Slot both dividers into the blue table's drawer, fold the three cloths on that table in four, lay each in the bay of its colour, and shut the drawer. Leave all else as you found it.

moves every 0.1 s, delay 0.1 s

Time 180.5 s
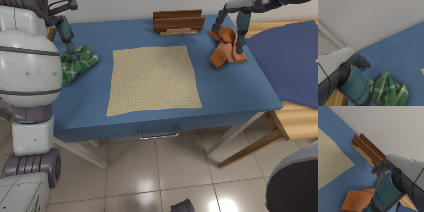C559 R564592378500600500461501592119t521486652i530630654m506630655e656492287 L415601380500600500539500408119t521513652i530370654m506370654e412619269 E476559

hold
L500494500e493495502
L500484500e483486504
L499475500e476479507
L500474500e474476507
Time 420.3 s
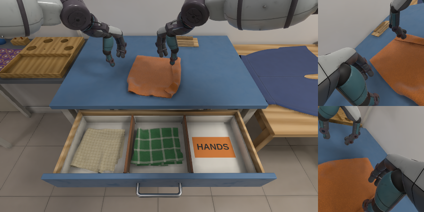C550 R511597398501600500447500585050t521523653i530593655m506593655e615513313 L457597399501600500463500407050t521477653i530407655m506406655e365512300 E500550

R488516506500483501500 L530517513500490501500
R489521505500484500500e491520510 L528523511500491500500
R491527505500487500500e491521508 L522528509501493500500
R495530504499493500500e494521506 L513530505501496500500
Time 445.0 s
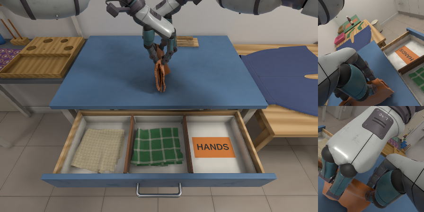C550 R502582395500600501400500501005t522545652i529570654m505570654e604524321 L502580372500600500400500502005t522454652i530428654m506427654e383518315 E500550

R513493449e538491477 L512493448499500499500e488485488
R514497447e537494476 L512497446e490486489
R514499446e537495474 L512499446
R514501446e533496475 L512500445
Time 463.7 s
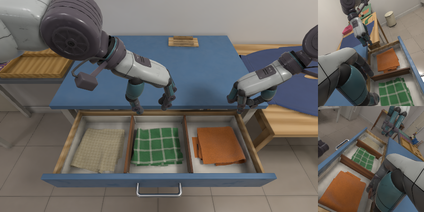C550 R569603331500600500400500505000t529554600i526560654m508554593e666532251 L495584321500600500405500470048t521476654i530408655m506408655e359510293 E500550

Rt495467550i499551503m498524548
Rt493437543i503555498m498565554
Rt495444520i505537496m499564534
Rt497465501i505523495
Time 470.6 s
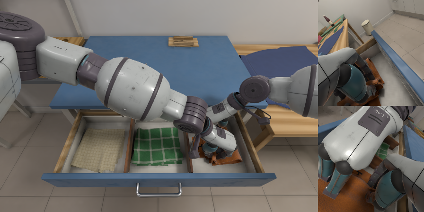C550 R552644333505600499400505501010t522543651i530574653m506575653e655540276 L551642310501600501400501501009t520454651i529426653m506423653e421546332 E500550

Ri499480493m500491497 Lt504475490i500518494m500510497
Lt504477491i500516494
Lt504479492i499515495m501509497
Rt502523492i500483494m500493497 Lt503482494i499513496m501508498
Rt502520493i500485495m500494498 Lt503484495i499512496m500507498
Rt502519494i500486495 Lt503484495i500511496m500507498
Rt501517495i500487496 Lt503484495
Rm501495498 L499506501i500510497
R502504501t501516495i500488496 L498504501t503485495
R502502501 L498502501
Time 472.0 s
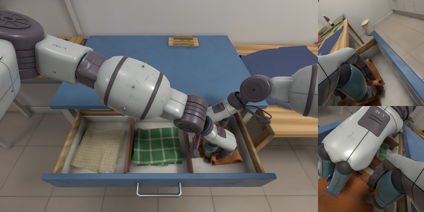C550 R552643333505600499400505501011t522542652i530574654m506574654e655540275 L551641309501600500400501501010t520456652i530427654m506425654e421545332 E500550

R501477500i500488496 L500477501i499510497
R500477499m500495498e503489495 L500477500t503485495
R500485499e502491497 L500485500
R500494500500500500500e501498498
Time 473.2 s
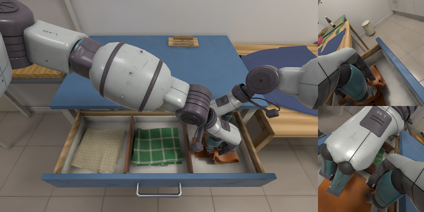C550 R552634332505600499400505501011t522542653i530573654m506573654e656536273 L551632310500600500400500501009t520455652i530427654m506426654e420538332 E500550

R500470500 L500469500e498473499
R500455499 L500455499e498465497
R499446499 L500446499e496460495
R499443500 L500443500e495458494
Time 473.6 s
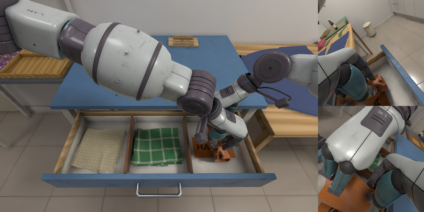C550 R552620333504600500400504501011t522542653i530573654m506573654e657533270 L551619310500600500400500501009t520455652i530427654m506426654e419530331 E500550

R499444502 L500445502
R498446505 L499446506
R496447513 L497447513e490469490
R493453523e489483516 L494452523e486476490
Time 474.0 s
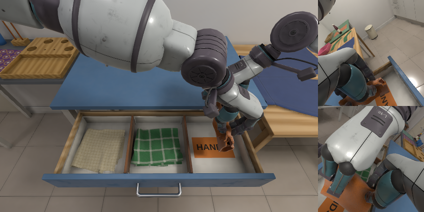C550 R551598334504600500400504501011t522542653i530573654m506573654e659526267 L551596311500600501400500501009t520455652i530427654m506426654e416515329 E500550

R490460533e483481524 L491460533e484491493
R487468543e478481532 L489468543e484502495
R485478549e474486536 L486479550e486507497
R484484553e471489538 L486485554e487509498
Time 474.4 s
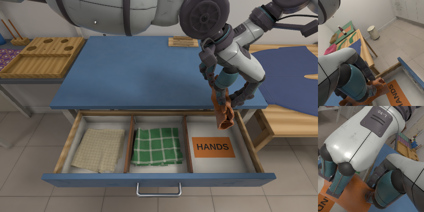C550 R548582348504600499400504501011t522542653i530573654m506573654e653519275 L547580325500600500400500501009t520455652i530427654m506426654e410508325 E500550

R484488553e469492538 L485488554e491512500
R482491552e467494538 L484492553e494514501
R480494553e465496537 L481494553e493514501
R478498553e462499537 L479499553e493515502
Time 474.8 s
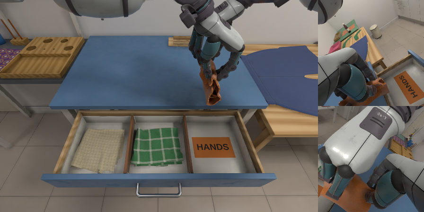C550 R541576370504600499400504501011t522542653i530573654m506573654e641515291 L541575347500600500400500502009t520455652i530427654m506426654e405513325 E500550

R477502552e461501536 L477502552e495515500
R475505551e458502535 L476505551e498514503
R475509549 L476508550
R474514547 L476513547e499518502
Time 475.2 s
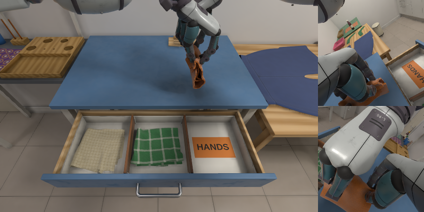C550 R532577391504600498400504501011t522542653i530573654m506573654e624515306 L532576368500600500400500502009t520455652i530427654m506426654e403519325 E500550

R475522541 L476522541e499519502
R477533531 L477532531e497521501
R477541519 L477541519e491523498
R474544509 L474542509e485521495
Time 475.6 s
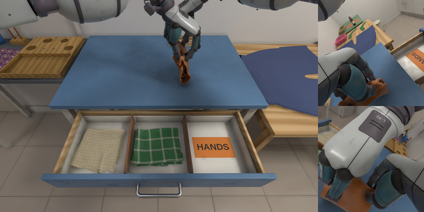C550 R523587406505600498400505501011t522542653i530573654m506573654e607521318 L522586384500600499400500502009t521455652i530427654m506426654e403528326 E500550

R468543502 L468541502e479521492
R460539499 L460537500e471520487
R455534499 L455534500e468519484
R453533499 L453533500e470518484
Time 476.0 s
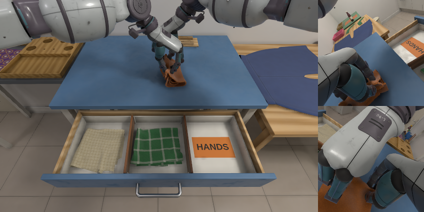C550 R508604408505600499400505501010t522542653i530573654m506573654e597529324 L508602385500600500400500501009t521455652i530427654m506426654e394537323 E500550

R458531499 L458530499e474516485
R468526499 L468525500e481513488
R481517500 L481517500e490509493
R492508500 L492508500e496503497
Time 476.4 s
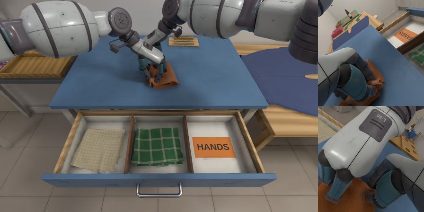C550 R493615408505600499400505501010t522543653i530573654m506573654e586535329 L493614386501600500400501501009t521455652i529427654m506426654e384544317 E500550

Rm500495498
hold
hold
R499503500t501513496i499490497m500497498 L498504500t502488496i500508497m500504499
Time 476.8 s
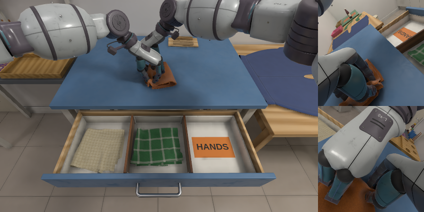C550 R492616409505600500400505501010t522543652i530573654m506573654e583536330 L492614386501600501400501501008t521455652i529427654m506426653e382544316 E500550

R498503500t500501499i500501499m500505500 L497504500t502500499i500498499m500495500
R498503500t499487500i500514500m500516500 L496504500t501515500i500485500m500485501
R498503501t499481500i500519500m500517500 L496504501t501521501i500481501m500482501
R497503501t499481501i500518500m500516500 L497503501t500521501i500481501m500483502
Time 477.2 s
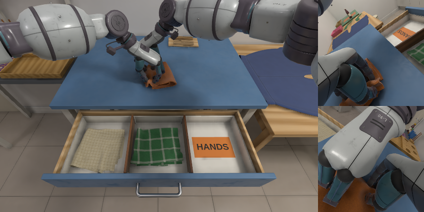C550 R491616409505600500400505501026t522536652i530582654m506584654e583536330 L491615386501600501400501501025t522463652i529419654m506418653e382545316 E500550

R498503501t500485501i500512500 L498503500t500511500i500486500m500487501
R498502500t500489500i500503500m500506500 L498502500t500503500i501491500m500491501
R499502500t501493500i500498500m500500501 L498502500t500499500
R498502500m500498500 L498503500
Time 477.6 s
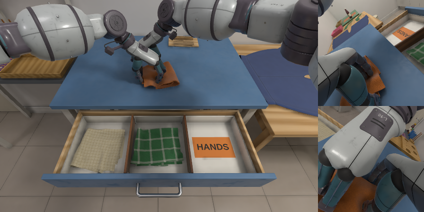C550 R489616409505600500400505501056t521519653i530596654m505596654e582536330 L489615386501600501400501501055t521478653i530403654m506403654e381545315 E500550

R498502500t501507500m500499500 L498503500t500493499i500501500m500500501
R497501500t501516499i500495499m500498499 L498503500t501487499i500508500m500504500
R497501500t501523497i500491499m500496499 L497502500t501482497i499512499m500507499
R497502500t501519497i500491499m500495499 L497503500t501486498i500511499
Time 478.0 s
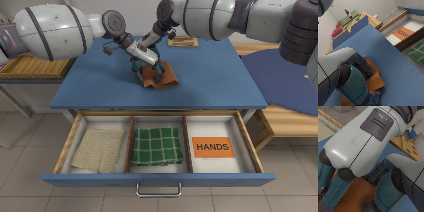C550 R488616409505600500400505501045t522527652i530591654m506594654e581536330 L488615386501600501400501501043t522469652i530406654m506404654e380545315 E500550

R497502500t501509499i500495500 L496503500t500493499i500507499m500505500
R496501501t500501500m500497500 L497502500t500500501i500503500
R497501501t500498501i500501500 L497502501t499503501i500501500
R498502500t499497501i500501500m500498501 Lt499504501
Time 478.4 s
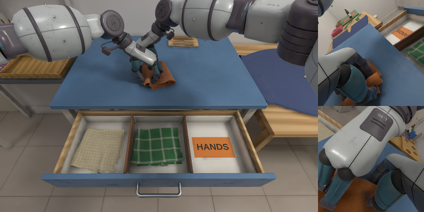C550 R487616409505600500400505501029t522538651i530585654m506589653e580537330 L487615386501600501400501501028t522460651i530413654m506411653e379545314 E500550

Rt500497502m500499501 Lm500501501
Rt500497501i500501500 Lt500503501i500499501
Ri500501501 Lt500503501
hold
R501501501m500499500 L500501500
R501492501t500503500i500496500m500498500 L500493500t500501500m500501500
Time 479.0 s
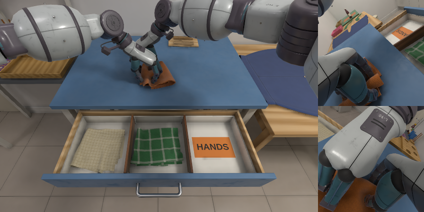C550 R487616409505600500400505501032t522535652i530587654m506588654e580537330 L487615386501600501400501501033t522465653i530413655m506411654e379545314 E500550

R501481501t500507499i500494499m500496499e503488499 L500482500t500503500i500501500m500502500e499488500
R503470502500500501500t500508499i500494499e504484499 L497472498500497500500t500504500m500503500e494482497
R505465504500500502500t500504499i500497499e505484498 L494467493500494500500t500504500
R508467507500500503500t500500501i500499500m500499500e506490498 L491470488499491500500
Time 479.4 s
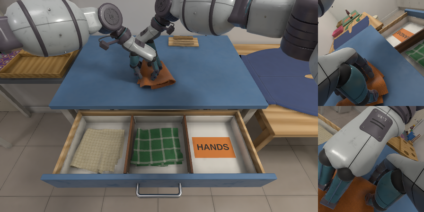C550 R487610409505600500400505501023t522540652i530582654m506584654e581533329 L486608385501600500400501500035t521468653i530413655m506413654e378541313 E500550

R508472509500500504500t500498500i500501500e506494498 L490476487499490500500
R507484507t500498501e504498499 L492488491499493500500
Rt500498500e502499499 L496495497500497500500
Rm500500501
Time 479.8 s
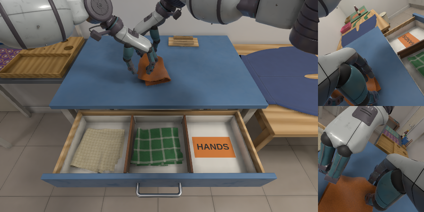C550 R490598412500600500400500501024t522539652i530582654m506584654e583529329 L482598381500600500401500488037t521471653i530413655m506414654e371534309 E500550

R500501501
Rt500494501i500502501m500501501
Rt500493501i500503501
Rm500501500
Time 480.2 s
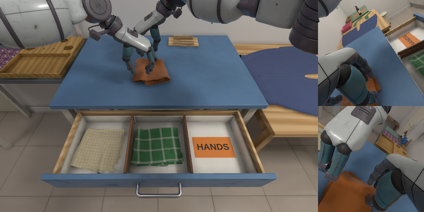C550 R490598412500600500400500501027t522536653i530583654m506584655e583529329 L482598381500600500401500487037t521471653i530413655m506414654e371534308 E500550

hold
hold
R508504504500499502500 L513503508500501502500t500501500i500499500m500498500
R516508507500498504500t500497500i500503500m500504500 L528506516500503504500t500505500i500495500m500495500
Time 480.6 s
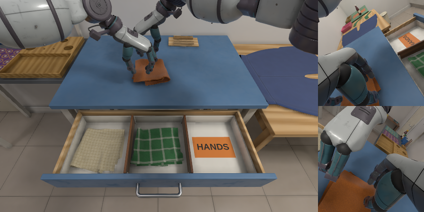C550 R490598412500600500400500501034t521531653i530585655m506585655e583529329 L483598381500600500401500488037t521471653i530413655m506414654e371534308 E500550

R525513512500498506500t500493500i500506500m500507500 L542510523499504505500t500508500i500492500m500492500e546500532
R529516514500498507500i500506500 L547512527499505506500t500510500i500490500m500490500e555498534
R527519513499498507500 L546516526500505506500t500509500i500491500m500491500e556500531
R522523510499497506500 L539520522500504505500
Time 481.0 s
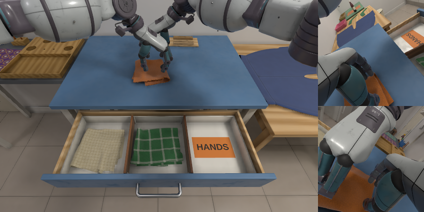C550 R500604416492600500400492498046t521525653i530591655m506591655e587537328 L499603390493600499400493494056t521480653i530404655m506404654e387535319 E500550

R513529506e499521499 L523528513
R505531503e497516500 L509530506
R500526500e497512500 L500527501
R499517500e497509500 L498518499
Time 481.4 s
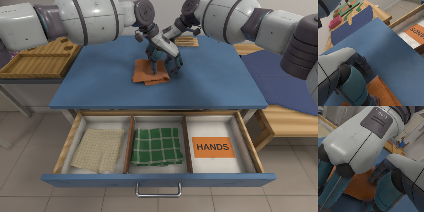C550 R505615418488599499401488496047t521524653i530592655m506592655e587545328 L507613395490599498401490496063t521484653i530400655m506400654e403539326 E500550

R500508500501500500500 L500508499
Rm500501500
Lt501501501
Ri500501500 L499504501500500500500
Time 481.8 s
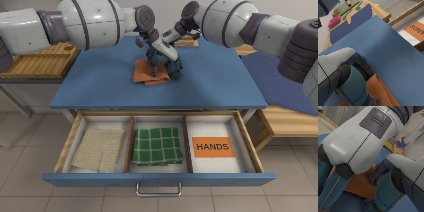C550 R505617419487599500401487496047t521524653i530592655m505592654e587548328 L507616395490599499401490496064t520484653i530400655m506400654e403541327 E500550

Rt500502500i500498500m500499500 Lt501496500i500502500m500501500
Rt500506500i500495500m500495500 Lt501493500i500505500m500505500
Rt500509500i500491500m500492500 Lt501490500i500509500m500508500
Rt500511500i500489500m500489500 Lt501488500i500510500m500510500
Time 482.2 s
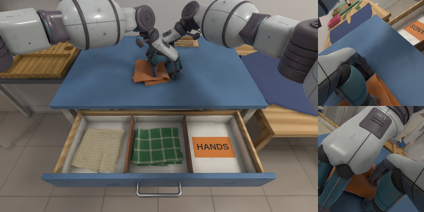C550 R505617419487599500401487496041t522528653i530590655m505589654e587548328 L507616395489599500401489496059t521482653i530403655m506403654e403541327 E500550

Rt500511500i500500499m500489500 L500504500t501501500i500511500m500511500
R502505501t500504499i500495499m500498500 Li500511500m500511500
Rt501516495i500485497m501495498 Lt501500500i500504500m500507500
Rt503527490i499476494m501490496 Lt502484498i500506498m500501499
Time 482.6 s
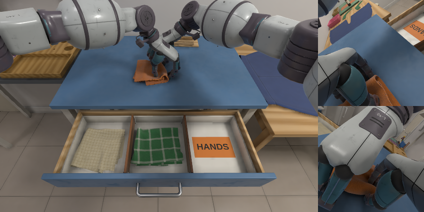C550 R504617419487599500401487496025t522538653i530585654m505582654e587548328 L507616395489599500401489496043t520481653i530417655m506417654e403541327 E500550

Rt503528489i499476493m501490496 Lt503469494i500514495m500504497
Rt503524490m500491497 Lt504461489i500520493m501509496
Ri500482494m500492497 Lt504470491i500517495m501510497
Rm500491497 Lt503480494i499511497m500508499
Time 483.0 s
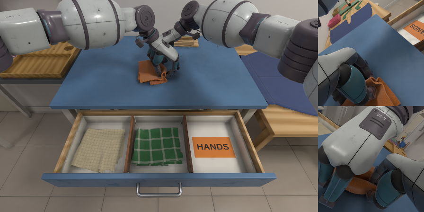C550 R505617419487599500401487496007t520549650i530576653m506577653e587548328 L507616396489599500401489496009t521456649i530430650m506424651e403541327 E500550

Rt505522491i499481493 Lt503480493i499512496m500506499
Rt505523491i499480493m501490497 Lt503478493i499514496m500507499
Lt503481494i500514496
Lt503484495i500512497m500506499
R501506501t504522491 Lt502489497i500509498m500504500
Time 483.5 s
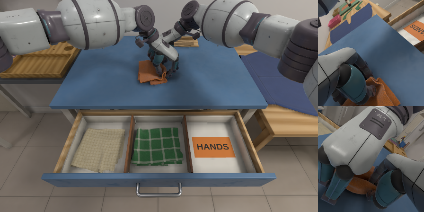C550 R505617419487599500401487496007t521549650i530576654m506576653e587548328 L507616396489599500401489496007t521456651i529430653m506428652e403541327 E500550

Rt504519493i499483494m500492497 Lt501492498i500507498
Rt503516495i499485496 Lt502489498i500508498m500504500
Rt503514495i499486496m500493498 Lt502488497i500509497m500504499
Rt503514496i500487496 Lt502487496m500505498
Rt503514496 Lt502486496i500510497
R501504501t503513496 L499503500
R501502501i499488496 L499501500
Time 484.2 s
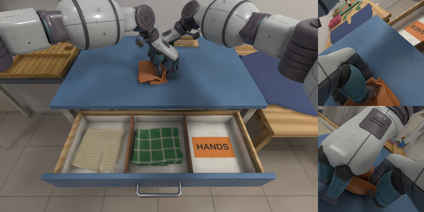C550 R505616419487599500401487496008t520547651i530575654m506576654e587547328 L507615396489599500401489496007t521457652i529431654m506429653e403541327 E500550

R501502501
R500501501500500500500t503512496m500494498 L499501500
R500493500 L499493500m501505499
R501484500 L499483500
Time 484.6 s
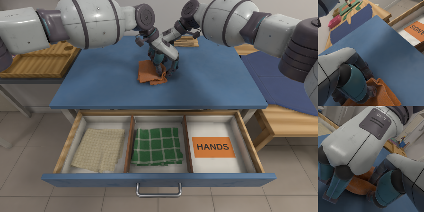C550 R505616419487599500401487496008t520547651i530575654m506575654e587547328 L507615395489599500401489496007t521458652i529431654m506430653e403541327 E500550

R501477500 L500477500e499486500
R500477499 L500477500t502485496i500510497m500505498
R500484499 L500485500
Li500511496
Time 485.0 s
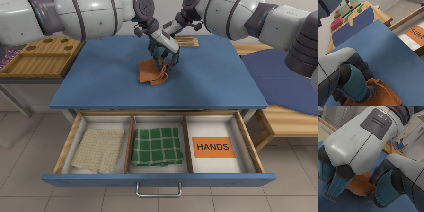C550 R505607418487599500401487496008t520547651i530575654m506575654e589543328 L507606395490599500401490496006t522458652i530432654m506431654e402536326 E500550

Lt501484495m500506498
Ri500489497
Li499511496
Lt501483495
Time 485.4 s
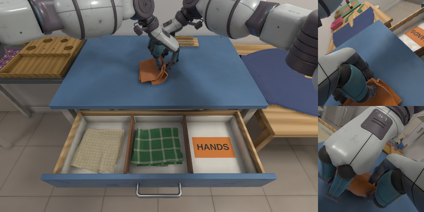C550 R505607418487599500401487496008t520547652i530575654m506575654e589543327 L507606395490599499401490496006t522458653i530432654m506431654e402536326 E500550

R500499499i499489496m500494498 L500499499
hold
Li500512496
hold
hold
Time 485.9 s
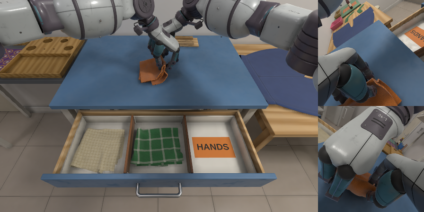C550 R505606418487599500401487496008t520546652i530574654m505574654e589543327 L507605395490599499401490496006t522458653i530432655m506431654e402536326 E500550

Lm500506497
R500497499e501493500 L500497499t501482494
R501490497500501499500e504489500 L500490497500501499500
R502480494500501497500e508483497 L500480493500501498500
R504470490500502496500e512477496 L501471490500502497500
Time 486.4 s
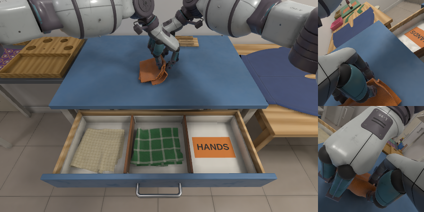C550 R505605418488599500401488496008t520546652i530574654m505574654e590540327 L507604394490599499401490497006t522458653i531432655m505431654e401535326 E500550

R508464485500502495500e518471493 L504463485500502496500
R513458480500502495500e524468490 L508458480500502496500
R519459476500502495500e529467486 L515459475500502496500
R526463473500502496500e535469481 L523464472500502496500
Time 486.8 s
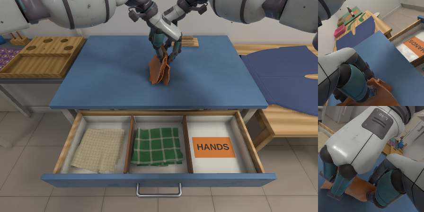C550 R508591412494600500400494499008t520546652i530574654m505574654e597529324 L509590389495600500400495499006t522458653i531432655m505431654e397530324 E500550

R533473469499502497500 L529473468500502497500
R539483467499501498500 L536483466
R543492465499500498500e546492471 L541491464499501499500e513490505
R545496465e547493467 L544496464e517489507
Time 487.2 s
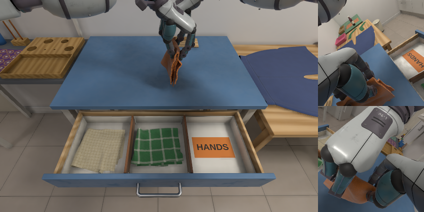C550 R522580398500600501400499501008t520546652i530574654m505574654e618520312 L522579375499600501400499501006t522458653i531432655m505431654e399523324 E500550

R546499464e546498465 L544499463e521489507
R546500464e544503464 L545499462e523488509
R547501463e543504462 L545500462e527488507
R547501464e540504460 L545500463e529488508
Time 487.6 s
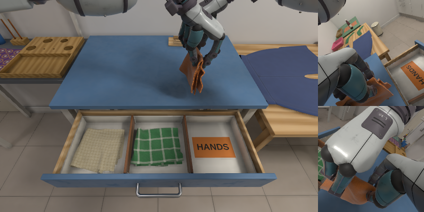C550 R538579384500600501400500501008t520546652i530574654m505574654e632519301 L538577361499600500400499502006t522458653i531432655m505431654e406519326 E500550

R547502464e538506459 L545502463e531488507
R547501464e536507458 L545500463e533487506
R547500464e534507456 L545500463e536485505
R547501464e531508455 L546502462e540487505
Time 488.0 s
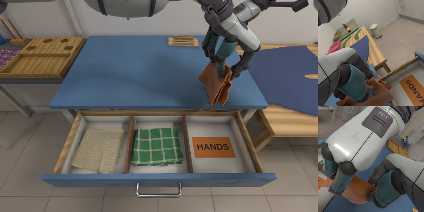C550 R556579369500600501400500501008t520546652i530574654m505574654e648521284 L556577346499600500400499502006t522458653i531432655m505431654e420513329 E500550

R547502464e529509454 L545501462e540486503
R547501464e526510453 L545500463e542487502
R546504464e524512453 L544503464e543490501
R545507466e521513453 L543507465e543492500
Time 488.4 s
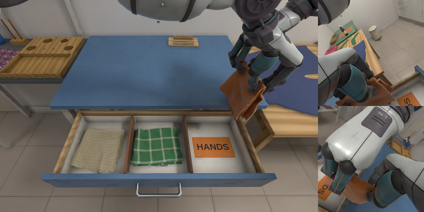C550 R577579352500600501400500501008t520546652i530574654m505574654e662525259 L577578328499600500400499502006t522458653i531432655m505431654e441506330 E500550

R541514469e517513458 L540514468e541495499
R535523474 L534523472e538500499
R525531480 L523530479e529506500
R512538487 L510537485e516512502
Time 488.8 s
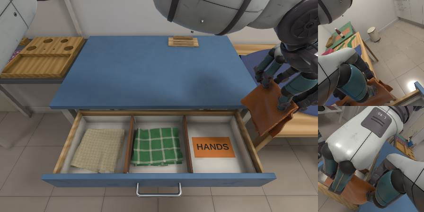C550 R592586339499600501400499501008t520546652i530574654m505574654e668531244 L592585316499600500400499502006t522458653i531432655m505431654e457506330 E500550

R496541492 L495540491e503513503
R481540497 L480540496
R469538500500500500500 L468537499500500500500
R461535501500500502500 L459536501500500501500e472511504
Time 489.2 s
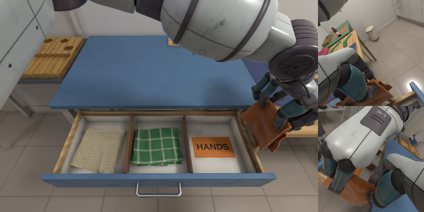C550 R590600335500600500400500501008t520546652i530574654m505574654e668533243 L590599312499600500400499502006t522458653i531432655m505431654e457510331 E500550

R457534501501500503500 L456536500500500502500
R457536500501500504500 L456536500500500503500
R459540499500500505500e491508526 L458539500500500505500e476514503
R462543500500500507500e490512525 L461543500500500507500e485512501
